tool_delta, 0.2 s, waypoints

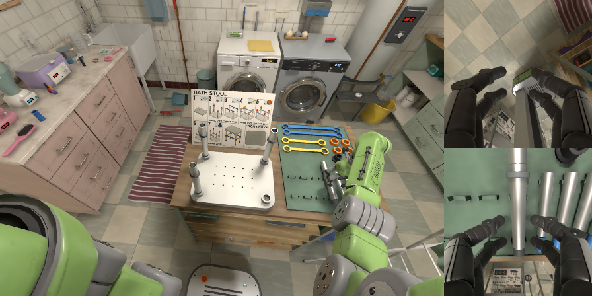R 504 725 378, 0 100 0, 100 0 -8, 35, tips 18 -25 146, 18 25 146, -18 26 146, -18 -25 146. L -565 648 133, 0 100 0, 68 0 73, 34, tips 18 25 147, 18 -25 147, -18 -25 147, -18 25 147. Base. Head 8 52. Camera 805, 0 79 61, 100 0 0

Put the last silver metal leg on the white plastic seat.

R500500528500501501499t500501500i500501500m500500500r500500500 L500500500i500500500m500500500r500500500 B500500500
